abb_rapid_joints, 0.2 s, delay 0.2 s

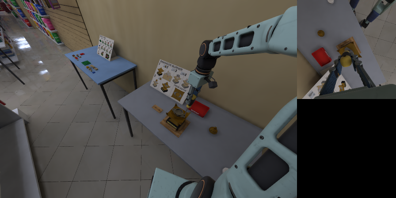R joints 23 18 39 103 -13 64 -30, 475 69 314, 0 -1 -100, -77 63 -1, 31. Torso joints 412. Base. Camera -5 162 750, 66 23 -72, 34 -94 0
MoveAbsJ [23.0,18.3,38.9,102.8,-13.4,63.6,-30.2], vmax, fine, tool0;
g_MoveTo 30.5;
Set_torso [411.9];
Set_base [0.0,0.0,0.0];

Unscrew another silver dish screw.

MoveAbsJ [32.6,22.4,51.2,102.6,-19.1,64.4,-81.9], vmax, fine, tool0;
g_MoveTo 21.3;
